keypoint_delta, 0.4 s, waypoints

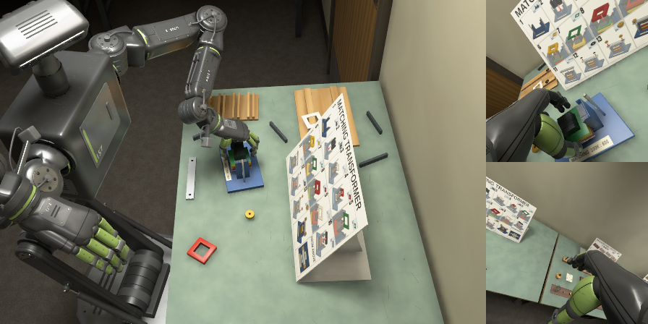R -301 735 442, 0 100 0, 98 0 -21, 96, tips 15 -12 123, 21 106 124, 4 106 125, -13 107 122, -28 104 102. L -85 1163 1003, 3 100 0, -98 3 -19, 65, tips 15 -7 125, 24 -87 125, 6 -87 126, -10 -41 62, -22 -40 56. Base. Camera 1234, -5 77 64, 100 6 0

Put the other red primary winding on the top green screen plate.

R500500500500500499500500499t500500500i500500500 L495443484487500497514498502t500507500i500493500m500493500r500501503l501501503 B500500500
